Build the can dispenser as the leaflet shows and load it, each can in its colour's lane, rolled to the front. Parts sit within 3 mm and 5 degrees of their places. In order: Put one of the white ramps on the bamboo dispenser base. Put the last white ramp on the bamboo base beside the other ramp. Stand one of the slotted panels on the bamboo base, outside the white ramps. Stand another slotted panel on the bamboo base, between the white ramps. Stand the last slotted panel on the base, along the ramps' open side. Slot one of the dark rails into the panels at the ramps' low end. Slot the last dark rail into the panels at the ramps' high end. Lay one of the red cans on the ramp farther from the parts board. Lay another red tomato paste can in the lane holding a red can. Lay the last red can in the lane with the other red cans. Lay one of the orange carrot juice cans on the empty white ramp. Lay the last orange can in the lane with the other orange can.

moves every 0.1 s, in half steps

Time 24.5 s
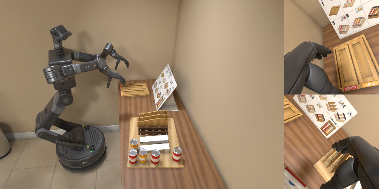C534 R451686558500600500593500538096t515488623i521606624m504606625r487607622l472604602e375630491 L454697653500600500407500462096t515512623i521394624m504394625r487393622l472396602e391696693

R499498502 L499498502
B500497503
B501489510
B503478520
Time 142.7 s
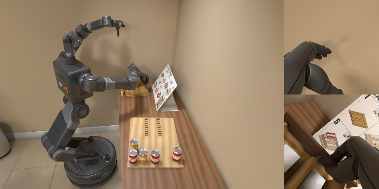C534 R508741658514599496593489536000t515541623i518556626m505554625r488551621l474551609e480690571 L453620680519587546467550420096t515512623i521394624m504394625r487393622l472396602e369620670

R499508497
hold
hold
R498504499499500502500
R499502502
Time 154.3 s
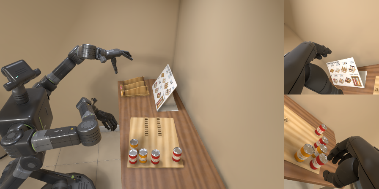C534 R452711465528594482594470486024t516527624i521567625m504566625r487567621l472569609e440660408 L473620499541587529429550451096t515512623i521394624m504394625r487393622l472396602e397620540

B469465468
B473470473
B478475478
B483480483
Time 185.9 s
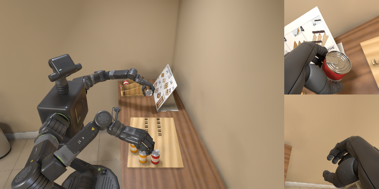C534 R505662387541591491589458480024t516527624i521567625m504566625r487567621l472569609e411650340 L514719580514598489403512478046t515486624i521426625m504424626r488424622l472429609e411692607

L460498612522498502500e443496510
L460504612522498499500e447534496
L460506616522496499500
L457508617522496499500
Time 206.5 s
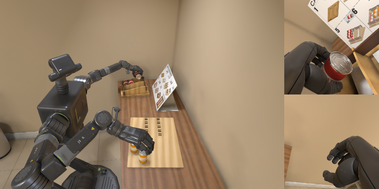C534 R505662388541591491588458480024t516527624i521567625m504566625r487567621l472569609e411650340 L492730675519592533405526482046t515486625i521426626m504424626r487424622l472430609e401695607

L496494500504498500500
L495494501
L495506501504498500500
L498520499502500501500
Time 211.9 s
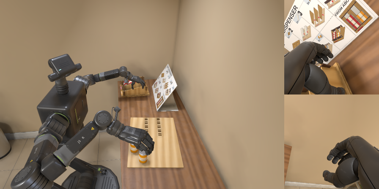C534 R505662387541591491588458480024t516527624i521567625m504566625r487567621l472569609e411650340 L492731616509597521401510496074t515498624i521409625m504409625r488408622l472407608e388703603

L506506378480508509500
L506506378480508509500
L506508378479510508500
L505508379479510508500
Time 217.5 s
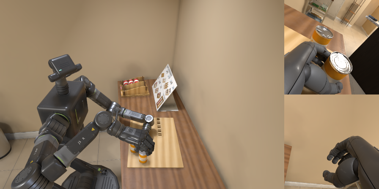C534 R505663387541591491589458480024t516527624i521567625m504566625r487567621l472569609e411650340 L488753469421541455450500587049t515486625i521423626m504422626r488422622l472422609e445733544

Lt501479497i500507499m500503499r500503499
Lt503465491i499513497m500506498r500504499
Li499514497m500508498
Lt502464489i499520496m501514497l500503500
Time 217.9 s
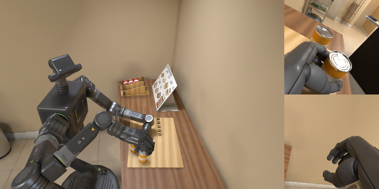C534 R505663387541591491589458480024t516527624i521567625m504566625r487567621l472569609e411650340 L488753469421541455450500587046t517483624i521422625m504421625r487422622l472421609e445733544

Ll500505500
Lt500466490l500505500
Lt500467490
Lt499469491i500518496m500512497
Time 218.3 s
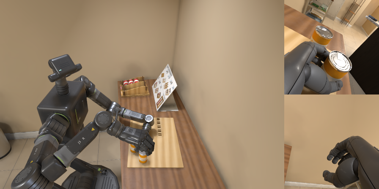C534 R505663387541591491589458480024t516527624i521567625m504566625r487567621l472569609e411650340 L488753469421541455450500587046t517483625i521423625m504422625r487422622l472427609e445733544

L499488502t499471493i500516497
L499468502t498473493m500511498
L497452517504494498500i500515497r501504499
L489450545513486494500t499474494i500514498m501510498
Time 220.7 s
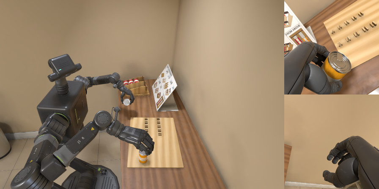C534 R505662387541591491588458480024t516527624i521567625m504566625r487567621l472569609e411650340 L471729563496599484400496500046t516483624i521423625m504422626r488422622l472427609e381708600

L494496622526482488500
L495498623523484488500
L499502621522486490500
L502504620522488490500
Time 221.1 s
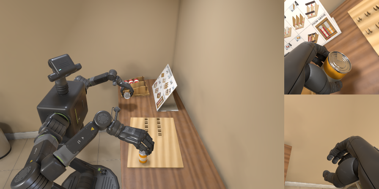C534 R505662387541591491588458480024t516527624i521567625m504566625r487567621l472569609e411650340 L470729587505600500401505489046t516483624i521423625m504422626r488422622l472427609e372711595

L504506621522490490500
L506506621520492491500e484500495
L508508622518494490500
L506508621520494491500
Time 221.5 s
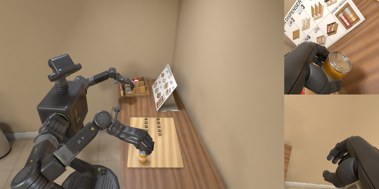C534 R505662387541591491588458480024t516527624i521567625m504566625r487567621l472569609e411650340 L471730612511598514402513484046t516483624i521423625m504422626r488422622l472427609e369712594

L506508621520494491500
L507506619520492491500
L508506615517494491500t499472493m501511497
L509506606517494491500
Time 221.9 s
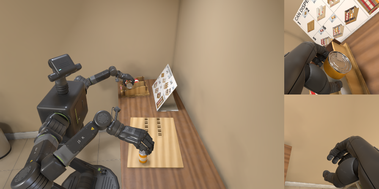C534 R505662388541591491588458480024t516527624i521567625m504566625r487567621l472569609e411650340 L472732636516595526404521482046t516483624i521423625m504422625r488422622l472427609e371712594

L509508582514496492500
L507516551510496495500
L503516523
L501508505
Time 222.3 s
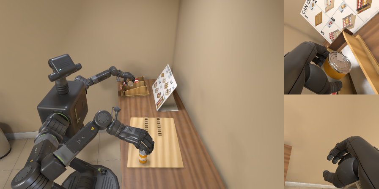C534 R505662388541591491588458480024t516527624i521567625m504566625r487567621l472569609e411650340 L473735649518593533405526481046t515484624i521424625m504422625r488422622l472427609e374712595

hold
hold
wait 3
L502498497
L505498496
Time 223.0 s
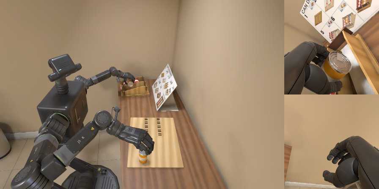C534 R505662388541591491588458480024t516527624i521567625m504566625r487567621l472569609e411650340 L473735648518593533405526481046t515484624i521424625m504422625r488422622l472427609e374712595

hold
hold
L502496497
hold
hold
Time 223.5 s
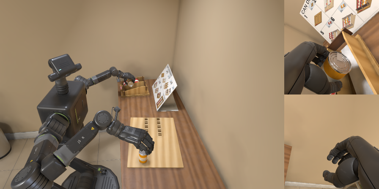C534 R505662388541591491588458480024t516527624i521567625m504566625r487567621l472569609e411650340 L473735648519593533405526481046t515484624i521424625m504422625r488422622l472427609e374712595

L498508499
L496522500500502500500
L496530502
L498526503
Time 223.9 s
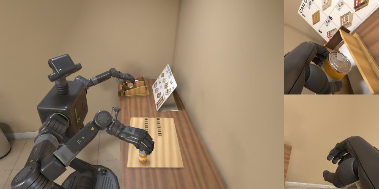C534 R505662388541591491588458480024t516527624i521567625m504566625r487567621l472569609e411650340 L472739648519593533405526482046t515484624i521424625m504422625r488422622l472427609e373713594

L501520503
L501520498504500500500
L503522495511500502500
L503526490517500503500
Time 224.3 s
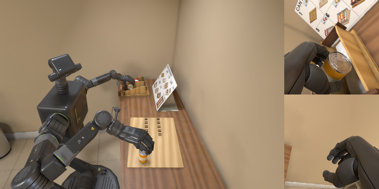C534 R505662388541591491588458480024t516527624i521567625m504566625r487567621l472569609e411650340 L472744649518592535405526483046t515484624i521424625m504422625r488422622l472427609e373715593

L503530488520500502500
L503530490520500502500
L501530494515500502500
L503522495511500502500
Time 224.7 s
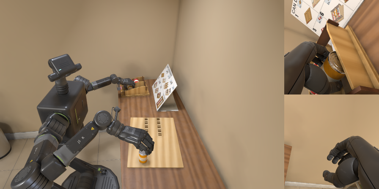C534 R505662388541591491588458480024t516527624i521567625m504566625r487567621l472569609e411650340 L472750648517587546404526486046t515484624i521424625m504422625r488422622l472427609e372720589

L502516497
L501510498
hold
hold
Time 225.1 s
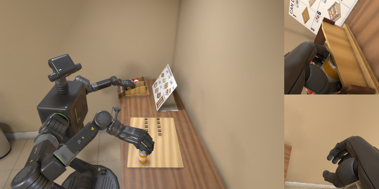C534 R505662388541591491588458480024t516527624i521567625m504566625r487567621l472569609e411650340 L472753648517586548404526486046t515484624i521424625m504422625r488422622l472427609e372721588

hold
L501498498t500481497i499509499m500508498r500502500
Lt500496500i500502500m500502500r500501500
Lt500501500i500499500m500499500r500499500l500499500
Lt500501500i500499500m500498500r500498500l500498500
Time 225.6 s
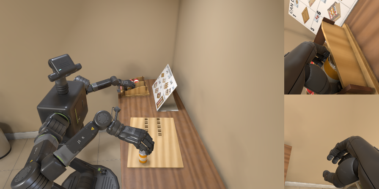C534 R505662388541591491588458480024t516527624i521567625m504566625r487567621l472569609e411650340 L472753648517586548404526486050t516486625i521422625m504421626r488421622l472426609e372721588

Lt500501500i500498500m500498500r500497500l500497500
Lt500501500i500498500m500497500r500497500l500497500
Lt499506500i500493500m500494500r500494500l500491500
Lt499506499m500495500l501491500
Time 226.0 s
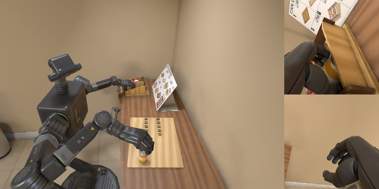C534 R505662387541591491588458480024t516527624i521567625m504566625r487567621l472569609e411650340 L472753648517586548404526486059t516490625i521417626m504416626r488416622l472419609e372721588

Lt499504500i500496500m500498500r500497500
Lt499500500l500497500
L501494498t500499500l500497500
L498474499
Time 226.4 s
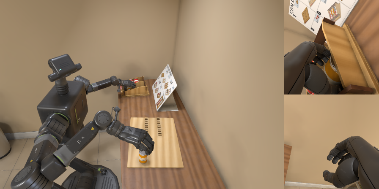C534 R505662387541591491588458480024t516527624i521567625m504566625r487567621l472569609e411650340 L472752648516586548404526486062t515492624i521415625m504415626r488415622l473413609e372721588

L497448493t500504500i500496500m500496500r500496500l500495499
L497424482499504502500t500506500i500494500m500494500r500493500l500495499
L502418462495506504500l500495499
L510436429488510509500t500503500
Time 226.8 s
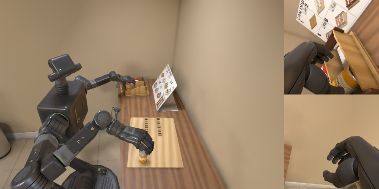C534 R505662387541591491588458480024t516527624i521567625m504566625r487567621l472569609e411650340 L472738643517587546404524488072t515497624i521409625m504410626r488408622l473407608e371717590

L520464402482514510500e500476519
L525486385480518514500
L529498379480518514500
L529502379478518513500
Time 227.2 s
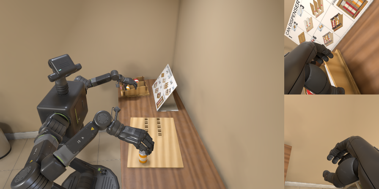C534 R505662387541591491588458480024t516527624i521567625m504566625r487567621l472569609e411650340 L476736620513594533401515497074t515498624i521409625m504409626r488408622l473408608e372713593

L528502381478518513500
L528502381478518513500
L528502381478518513500
L528502381478518513500
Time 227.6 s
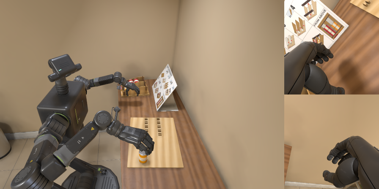C534 R505662387541591491588458480024t516527624i521567625m504566625r487567621l472569609e411650340 L481737597508598518401507507074t515498624i521409625m504409626r488408622l473408608e378711597

L529502379478518513500
L529502379478518513500
L529502379476518513500
L529502382475518515500
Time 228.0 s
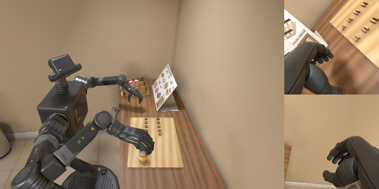C534 R505662387541591491588458480024t516527624i521567625m504566625r487567621l472569609e411650340 L486738572500600502402500519074t515498624i521409625m504409626r488408622l473408608e389708601

L529504382473518514500
L529504382473518514500
L529502379473518514500
L530502380472518516500
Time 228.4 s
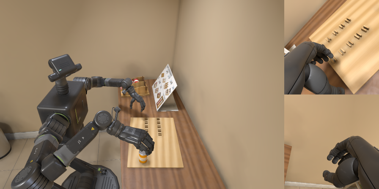C534 R505662387541591491588458480024t516527624i521567625m504566625r487567621l472569609e411650340 L491739549489598486405494531074t515498624i521409625m504409626r488408622l473408608e405706602

L530504380469518516500
L530504380469518516500
L530504380469518516500
L529504379469518516500
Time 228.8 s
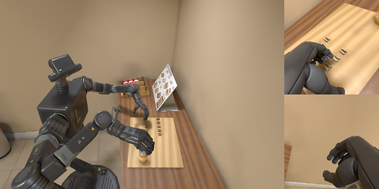C534 R505662387541591491588458480024t516527624i521567625m504566625r487567621l472569609e411650340 L497740525475592469411491544074t515498624i521409625m504409626r488408622l473408608e422717591

L529504382469518516500
L529506382468518518500
L529506382467518520500
L526506383467518520500
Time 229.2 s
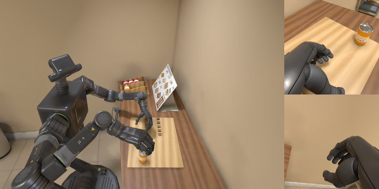C534 R505663387541591491588458480024t516527624i521567625m504566625r487567621l472569609e411650340 L502740501459579454418490557074t515498624i521409625m504409626r488408622l473408608e436725575

L528506381467518520500
L528506381467518520500
L528508381467518520500
L528508381467518520500
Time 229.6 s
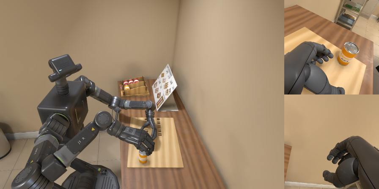C534 R505663387541591491589458480024t516527624i521567625m504566625r487567621l472569609e411650340 L507741477442560445428494569074t515498624i521409625m504409626r488408622l473408608e448728555

L525508385470516519500
L525506393471514517500
L518508408475512515500
L505514438485508510500
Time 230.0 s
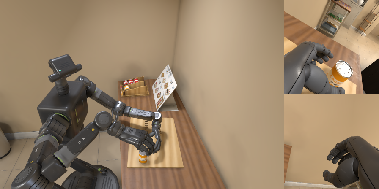C534 R505663387541591491589458480024t516527624i521567625m504566625r487567621l472569609e411650340 L511742457430542442436500577074t515498624i521409625m504409626r488408622l473408608e457724534

L493516465492502505500
L491512488
hold
L499498502501500498500
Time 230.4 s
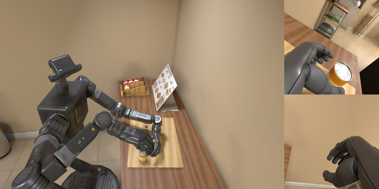C534 R505663387541591491589458480024t516527624i521567625m504566625r487567621l472569609e411650340 L510744454430540441436500577074t515498624i521409625m504409626r488408622l473408608e457724530

hold
hold
L493508496
L486520489
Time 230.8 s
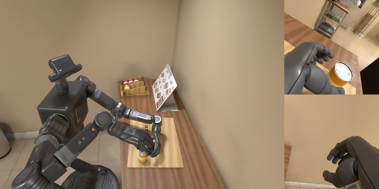C534 R505663387541591491589458480024t516527624i521567625m504566625r487567621l472569609e411650340 L510746453430541442436500577074t515498624i521409625m504409626r488408622l473408608e457724530

L476530481
L473532479
L474532482
L478526487
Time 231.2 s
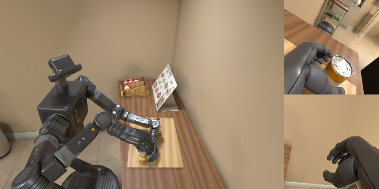C534 R505663387541591491589458480024t516527624i521567625m504566625r487567621l472569609e411650340 L505752449430541442436500577074t515498624i521409625m504409626r488408622l473408608e454728528

L485518491
hold
hold
Lt500499500i500501500m500501500r500501500l500502501
Lt500494500i500506500m500506500r500506500l500507501
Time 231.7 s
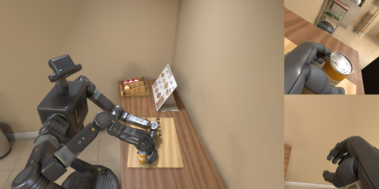C534 R505663387541591491589458480024t516527624i521567625m504566625r487567621l472569609e411650340 L504754448430541442436500577073t515497624i521410625m504410626r488408622l473409609e453729527

Lt500488500i500512500m500512500r500511500l500512501
Lt500488500i500512500m500512500r500511500l499511500
Lt500489500i500512500m500512500r500512500l499508500
Lt500503500i500505500m500506500r500505500l500503500
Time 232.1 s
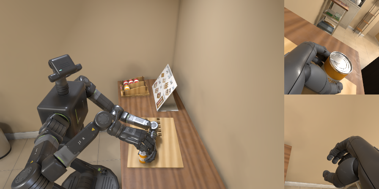C534 R505663387541591491589458480024t516527624i521567625m504566625r487567621l472569609e411650340 L504754448430541442436500577049t515487625i521424626m504423626r488422622l472423609e453729527

Lt500500499i500501500m500501500r500506500l500504500
Lt501484498i499505499m500503499r500503499
Lt502468494i499513497m500506498r500504499
Lt502464491i499517496m500510497r500505499
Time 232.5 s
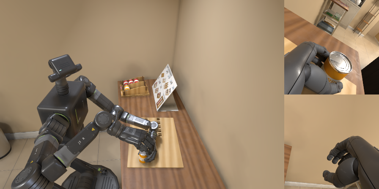C534 R505663387541591491589458480024t516527624i521567625m504566625r487567621l472569609e411650340 L504754448430541442436500577046t516485624i521425625m504423626r488424622l472426609e453729527

hold
Lt501465490i500520495m500514496l500503500
Lt501467491
Lt500469492i500519496m501513497
Lt500471493i499517496m501511497
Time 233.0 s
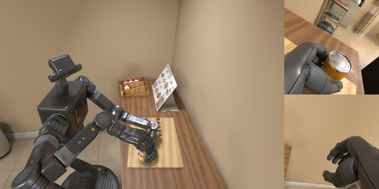C534 R505663387541591491589458480024t516527624i521567625m504566625r487567621l472569609e411650340 L504754448430541442436500577045t516485624i521426625m504424625r487424622l472429609e453729527

Lt499474494i499514497
Lt499476496i499512498m500509498r500504499
Lt499478496i500511498m500508498
L497498505
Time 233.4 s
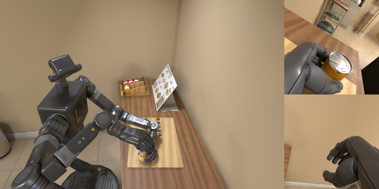C534 R505663387541591491589458480024t516527624i521567625m504566625r487567621l472569609e411650340 L504754448430541442436500577046t516486624i521427625m504425625r487425621l472429609e453729527

Lt499478496i500510498r501503500
L497498505t499477496i499511498
Lt499475495i499512497
Lt500473495m500509498r500504499
hold
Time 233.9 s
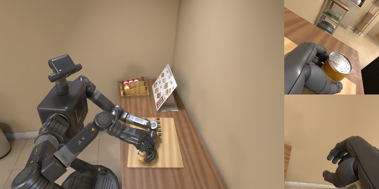C534 R505663387541591491589458480024t516527624i521567625m504566625r487567621l472569609e411650340 L503754448430541442436500577046t515486624i521427625m504425625r488425621l472429609e452729528

L499494502t500472494i500513497
L499478502
L499458509501500498500
L495446539509494494500
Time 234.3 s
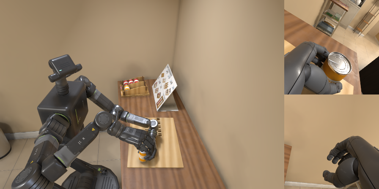C534 R505663387541591491589458480024t516527624i521567625m504566625r487567621l472569609e411650340 L503749449430542442436500577046t514486624i521427625m504424626r487424621l472429609e452729529

L490448574518490490500
L486456604524484487500
L485462617526484483500
L485466622528482482500
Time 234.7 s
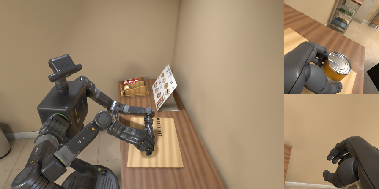C534 R505662387541591491589458480024t516527624i521567625m504566625r487567621l472569609e411650340 L502742469442558443428494569046t514486624i521427625m504424626r487424621l472429609e447732547

L485466622530482481500t501473495
L485468622530482481500
L484468619530484481500
L483470621529484483500
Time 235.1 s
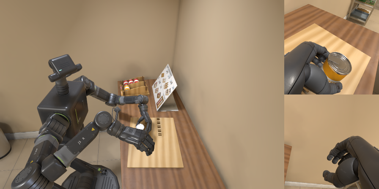C534 R505663387541591491589458480024t516527624i521567625m504566625r487567621l472569609e411650340 L499737493457576451419491558046t514486624i521427625m504424626r487424621l472429609e440728567

L485468622530484481500
L485472622529484483500
L485472622529482483500
L486476620528482484500
